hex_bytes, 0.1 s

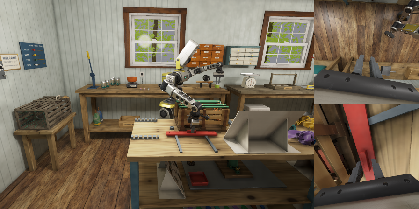R 265 529 1157, -1 94 34, 2 34 -94, 30. L 715 311 1999, 0 100 0, -99 0 15, 19. Base. Camera 1403, 0 28 96, 100 -1 0

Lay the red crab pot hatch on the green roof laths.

8067FF855800800800BA5800800800800800800D40800800800
